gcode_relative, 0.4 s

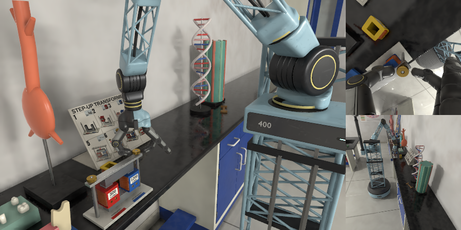R 273 -477 161, 0 0 -100, -76 65 0, 38, tips 0 -32 158, 30 111 168, 0 29 160, -30 116 165. Base. Camera 839 98 594, -76 -55 -34, -58 82 -2

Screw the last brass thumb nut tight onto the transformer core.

G91 G1 X-0.1 Y-0.5 Z-0.4 A-0.1 B0.2 C43.0 S35.7
M100 (index) 0.0 4.6 -3.5
M100 (middle) 0.0 -1.0 0.0
M100 (ring) 0.0 6.2 -6.1
